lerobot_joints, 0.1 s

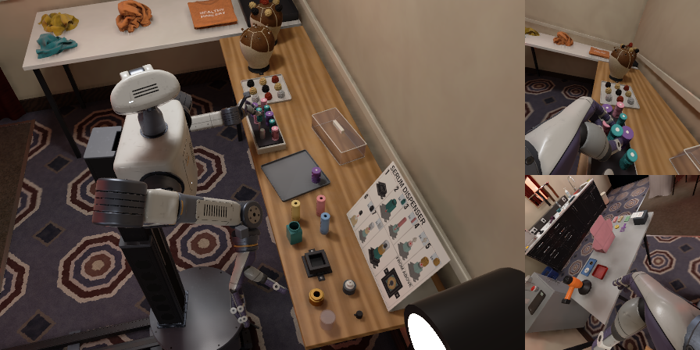R joints 2 144 -9 140 -94 81 49, 344 -495 433, 61 -60 -51, -79 -46 -41, 96, tips 15 -12 123, 21 106 124, 4 106 125, -13 107 122, -28 104 102. L joints -34 28 24 129 -19 -77 134, 343 562 164, 71 31 -63, 40 -92 0, 10, tips 15 -29 124, 15 -63 126, 6 -45 63, -10 -42 56, -22 -42 51. Torso joints 789. Base. Camera 375 -999 1439, -1 68 -74, 100 -3 -5
{"right_j1.pos": 2.0, "right_j2.pos": 143.9, "right_j3.pos": -9.0, "right_j4.pos": 139.6, "right_j5.pos": -93.5, "right_j6.pos": 81.1, "right_j7.pos": 48.7, "right_grip.pos": 100, "right_thumb_x.pos": 14.9, "right_thumb_y.pos": -12.0, "right_thumb_z.pos": 123.1, "right_index_x.pos": 21.1, "right_index_y.pos": 105.6, "right_index_z.pos": 124.2, "right_middle_x.pos": 3.9, "right_middle_y.pos": 106.3, "right_middle_z.pos": 125.3, "right_ring_x.pos": -12.6, "right_ring_y.pos": 106.7, "right_ring_z.pos": 121.6, "right_little_x.pos": -28.1, "right_little_y.pos": 104.4, "right_little_z.pos": 102.2, "left_j1.pos": -34.1, "left_j2.pos": 28.3, "left_j3.pos": 24.3, "left_j4.pos": 128.5, "left_j5.pos": -18.7, "left_j6.pos": -77.2, "left_j7.pos": 133.6, "left_grip.pos": 10, "left_thumb_x.pos": 15.0, "left_thumb_y.pos": -29.3, "left_thumb_z.pos": 124.0, "left_index_x.pos": 15.1, "left_index_y.pos": -63.3, "left_index_z.pos": 125.5, "left_middle_x.pos": 6.4, "left_middle_y.pos": -45.0, "left_middle_z.pos": 62.7, "left_ring_x.pos": -10.5, "left_ring_y.pos": -42.1, "left_ring_z.pos": 55.9, "left_little_x.pos": -22.1, "left_little_y.pos": -42.1, "left_little_z.pos": 50.7, "t1.pos": 788.9, "forward.pos": 0.0, "left.pos": 0.0, "turn_left.pos": 0.0}

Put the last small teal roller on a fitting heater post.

{"right_j1.pos": 2.0, "right_j2.pos": 143.9, "right_j3.pos": -9.0, "right_j4.pos": 139.6, "right_j5.pos": -93.6, "right_j6.pos": 81.1, "right_j7.pos": 48.7, "right_grip.pos": 100, "right_thumb_x.pos": 14.9, "right_thumb_y.pos": -12.0, "right_thumb_z.pos": 123.1, "right_index_x.pos": 21.1, "right_index_y.pos": 105.6, "right_index_z.pos": 124.2, "right_middle_x.pos": 3.9, "right_middle_y.pos": 106.3, "right_middle_z.pos": 125.3, "right_ring_x.pos": -12.6, "right_ring_y.pos": 106.7, "right_ring_z.pos": 121.6, "right_little_x.pos": -28.1, "right_little_y.pos": 104.3, "right_little_z.pos": 102.2, "left_j1.pos": -32.1, "left_j2.pos": 27.1, "left_j3.pos": 23.0, "left_j4.pos": 126.6, "left_j5.pos": -21.6, "left_j6.pos": -78.5, "left_j7.pos": 134.8, "left_grip.pos": 0, "left_thumb_x.pos": 16.0, "left_thumb_y.pos": -43.7, "left_thumb_z.pos": 120.0, "left_index_x.pos": 17.2, "left_index_y.pos": -49.2, "left_index_z.pos": 121.3, "left_middle_x.pos": 6.4, "left_middle_y.pos": -45.0, "left_middle_z.pos": 62.6, "left_ring_x.pos": -10.2, "left_ring_y.pos": -42.0, "left_ring_z.pos": 56.2, "left_little_x.pos": -21.5, "left_little_y.pos": -41.6, "left_little_z.pos": 50.9, "t1.pos": 789.1, "forward.pos": 0.0, "left.pos": 0.1, "turn_left.pos": 0.0}
